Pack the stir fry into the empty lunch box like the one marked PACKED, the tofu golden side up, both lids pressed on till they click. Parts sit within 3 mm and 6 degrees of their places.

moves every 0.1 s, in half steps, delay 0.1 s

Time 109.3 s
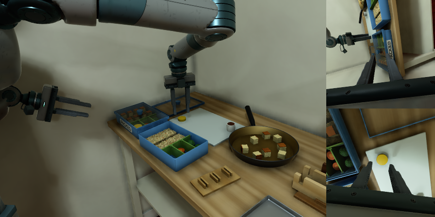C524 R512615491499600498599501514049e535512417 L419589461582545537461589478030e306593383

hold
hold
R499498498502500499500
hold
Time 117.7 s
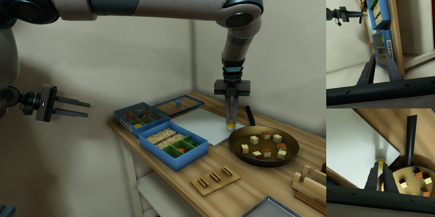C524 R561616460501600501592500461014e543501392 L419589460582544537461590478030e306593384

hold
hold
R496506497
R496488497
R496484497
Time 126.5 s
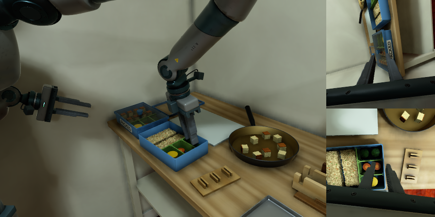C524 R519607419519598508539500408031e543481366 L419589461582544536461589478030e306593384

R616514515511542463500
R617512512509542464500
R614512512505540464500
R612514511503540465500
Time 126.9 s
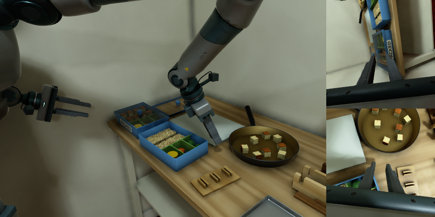C524 R540610421541591506514500401031e543485369 L419589461582544537461589478030e306593384

R595520508501534471500
R569528505500526478500
R538526501499514485500
R515516499
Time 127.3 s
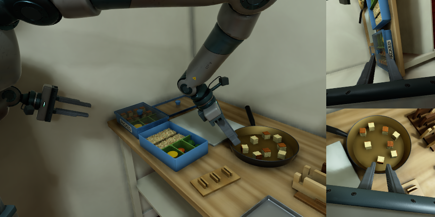C524 R556614423555583497494500400031e544492377 L419589461582545537461589478030e306593384

hold
hold
hold
hold
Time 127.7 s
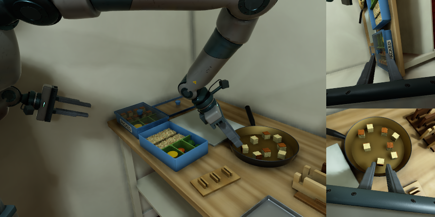C524 R557616423557582496493500400031e544494379 L419589460582544537461590478030e306593384

R509514500500502500500
R520530499
R527538496
R525536497
R516522497
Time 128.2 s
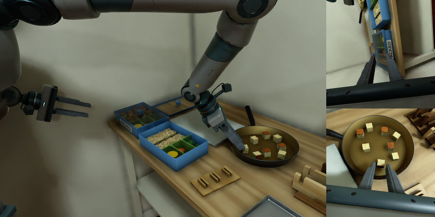C524 R560620423557582495492500400031e544496381 L419589461582544537461589478030e306593384

hold
hold
hold
R497498499500502500497
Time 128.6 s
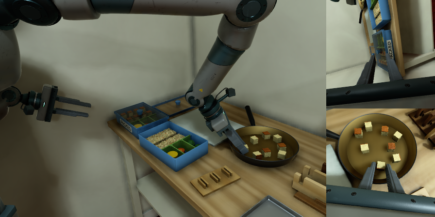C524 R562623423557582495492500400031e543498382 L419589461582544537461590478030e306593384

R497498499500502500496
hold
R499498498500500500497
hold
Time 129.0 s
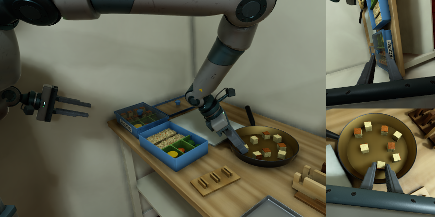C524 R562623423557582495491500400023e543498382 L419589461582544537461589478030e306593384

R499498498500500500497
hold
R497496499
hold
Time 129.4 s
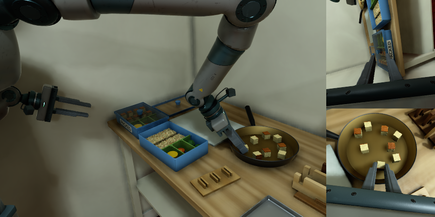C524 R563623423557582495491500400021e543498382 L419589461582544537461590478030e306593384

hold
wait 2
R497476499
R496452500501498502500
R484426503503494510500
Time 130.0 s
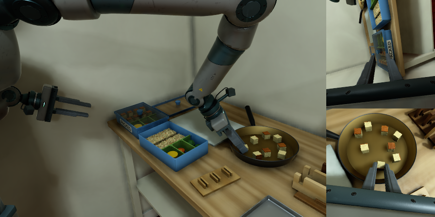C524 R562623423557582495491500400021e543498382 L419589461582544537461589478030e306593384

R469418508501490521500
R444432518500482538500
R424458526499476554500
R409480533497472563500e497468461
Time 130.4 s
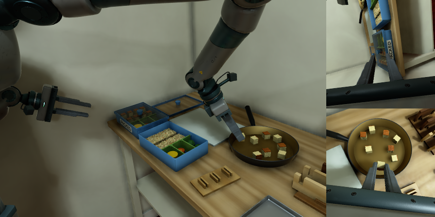C524 R558610424548588498497499400021e544487373 L419589460582544537461590478030e306593384

R402490536495470569500e497486479
R399492535494468570500
R398490533491468569500
R397488530486468569500
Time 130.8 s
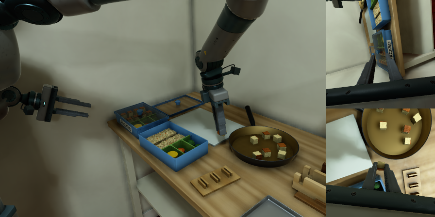C524 R542608430510599500515498401021e543483368 L419589461582544536461589478030e306593384

R398486527482468569500
R398484527479468568500
R399480524476468565500
R400478524471468565500
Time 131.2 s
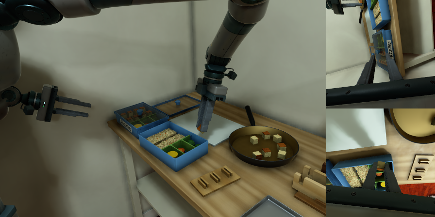C524 R524606435471595488535499406021e544489377 L419589461582544537461589478030e306593384

R403478520469468564500
R409484519468470558500e476582625
R419494517469472551500
R442516513477480535500
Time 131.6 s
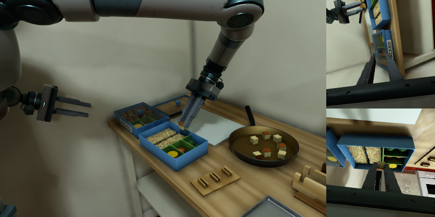C524 R508603439442573464552499415021e542502395 L419589461582545537461589478030e306593384

R465534506484488523500
R484530499
hold
hold
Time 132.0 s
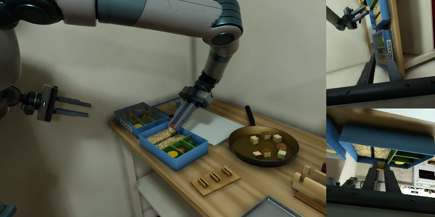C524 R500607441435557451560500420021e537514410 L419589461582545536461589478030e306593383

hold
hold
hold
R497512499
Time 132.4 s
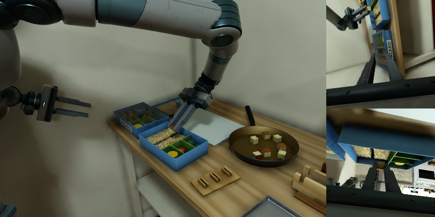C524 R500608441435557451560500420021e536514410 L419589461582544537461590478030e306593383

R497526499
R496538497500498500500
R499540498
R497538499
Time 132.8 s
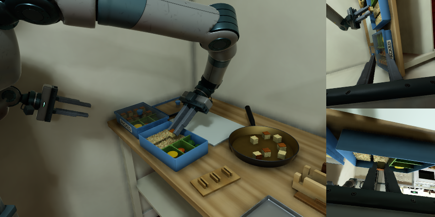C524 R500612441435557450561500420021e535516411 L419589461582544537461589478030e306593383

R499530498
R496518497
hold
hold
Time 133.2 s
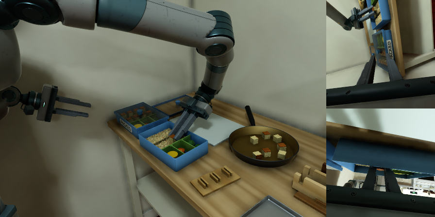C524 R500618441435557450561500421021e533520414 L419589461582544537461589478030e306593383

hold
R499498498500500500507
hold
hold
hold
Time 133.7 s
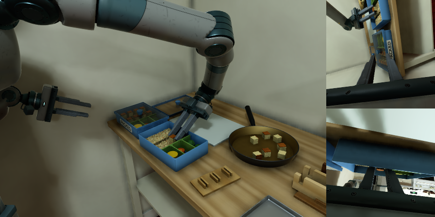C524 R500618441435557450561500421028e533521414 L419589461582544536461589478030e306593383

R496494497
R497478499
R499454498501500497500
R504430498503502496500
R509416496504506494500
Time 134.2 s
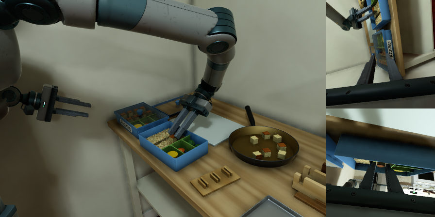C524 R500613441435558450561500421028e534519413 L419589461582544536461589478030e306593383

R527426491510516484500
R549446486518526473503
R571476481524534462500
R583498480525540455500
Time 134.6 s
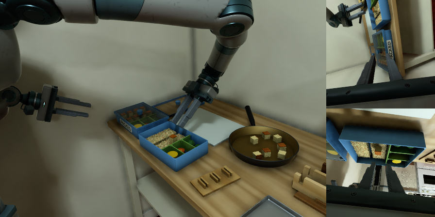C524 R506602440438568462552499415031e540506401 L419589461582544536461590478030e306593383

R590512479524542448500
R592516478520542446500
R595514476518542445500
R597514476515542444500
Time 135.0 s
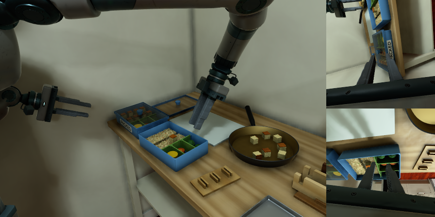C524 R522604436456589486529499404031e544493382 L419589460582544536461590478030e306593384

R598512473511542444500
R598510473508542443500e496466451
R599508470504542443500e496480464
R599506470499542443500
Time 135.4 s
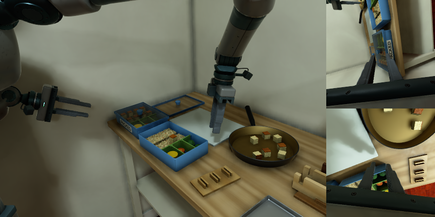C524 R540607432488599499503499400031e543484370 L419589461582544536461590478030e306593384

R599506466495542443500
R599506461492542442500
R599504461487542442500
R598502459483542442500
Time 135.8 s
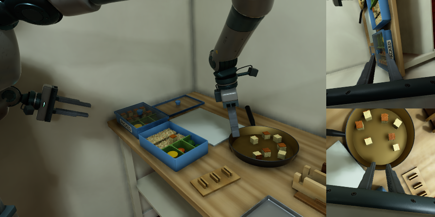C524 R558608426521598494477499403031e543483368 L419589461582544537461589478030e306593384

R597500458479544443500
R595500457478542444500
R586508457476540450500
R574518460475536457500
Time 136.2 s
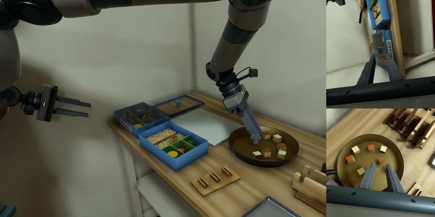C524 R575609419547584475453500412031e544489376 L419589461582544537461589478030e306593384

R552532470481526469500
R531540481486516480500
R512530488
hold
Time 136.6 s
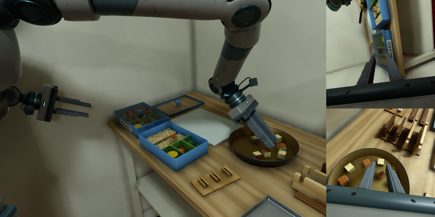C524 R584615414556571458440500420031e543500387 L419589461582545536461589478030e306593384

hold
hold
R497498499
hold
hold
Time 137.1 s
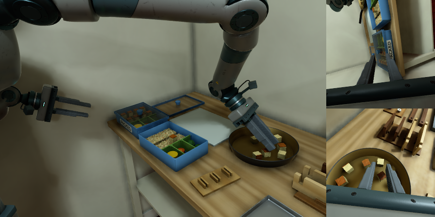C524 R584616414557571457440500420031e543503389 L419589460582544537461589478030e306593384

R509512491500502500500
R519526484500504500500
R527534478500504500500
R526530481
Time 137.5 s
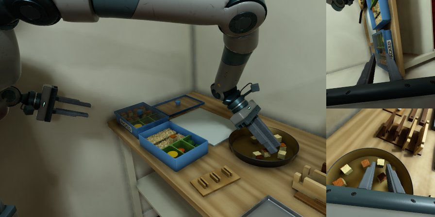C524 R586619412556571456439500421031e542504389 L419589461582544537461590478030e306593384

R517518485
hold
hold
hold
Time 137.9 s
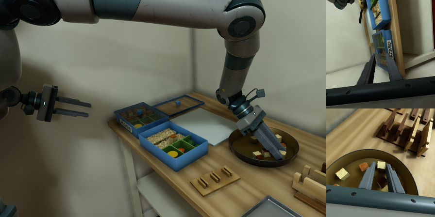C524 R590623410556571456438500421031e542506390 L419589461582544537461589478030e306593384

R497498499502500499497
R497498499500500500496
hold
R499496498500500500497
hold
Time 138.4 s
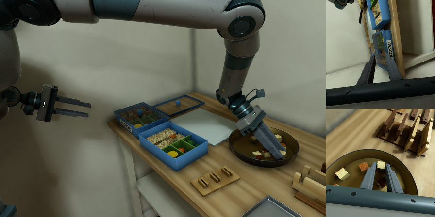C524 R589623410556571456438500421027e542506390 L419589461582544537461589478030e306593384

R499496498502500499497
R497498499
R497498499500500500500
hold
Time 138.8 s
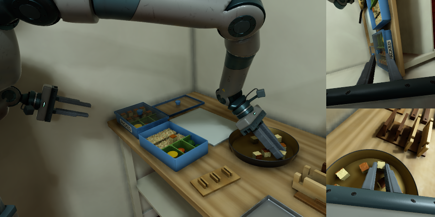C524 R590623410556571457438500421022e542506390 L419589461582544537461589478030e306593384

hold
hold
R497476499
R496452500501500502500
R487426506506498508500
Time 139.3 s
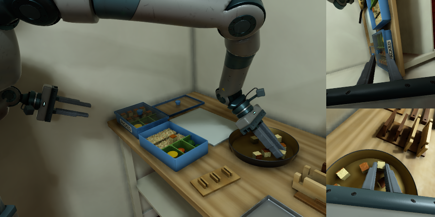C524 R589621410556571456438500421021e542506390 L419589461582544536461589478030e306593384

R475418517515496517500
R455434535525494533500
R436460551533490546500
R423484561539488557500
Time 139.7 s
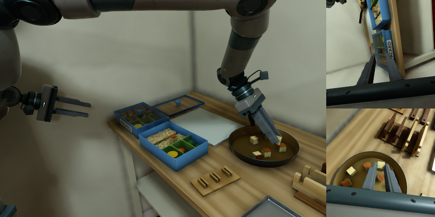C524 R584609414547581465441500420021e544494381 L419589460582544537461590478030e306593384

R416494565543488561500
R415496568542488564500
R415494568542488564500
R415492568540488565500
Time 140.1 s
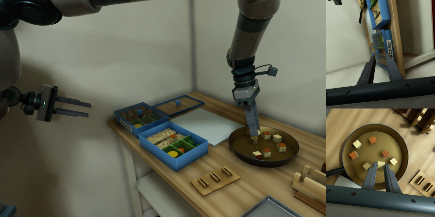C524 R570608426515598490447499415021e544485372 L419589461582544536461590478030e306593384

R416490565539488563500
R416488565538490564500
R418486564536490565500
R417484562534488566500
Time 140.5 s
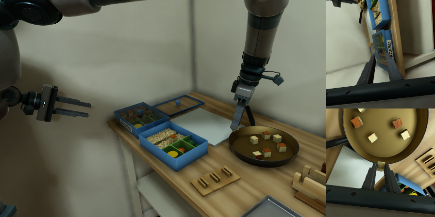C524 R555607437476596511453499412021e544485371 L419589461582544537461590478030e306593384

R419484561533488564500
R430502554529490555500
R445524542523492544500
R464542526516496528500e492568571
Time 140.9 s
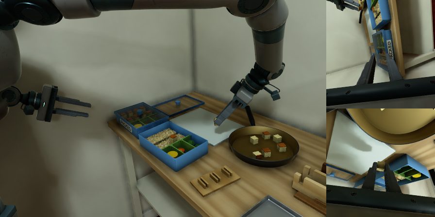C524 R543606447442578525460499408022e544493380 L419589461582544537461589478030e306593384

R479550512507498514500e489556556
R491546504503500505500e490544545
R495544498
R496542497
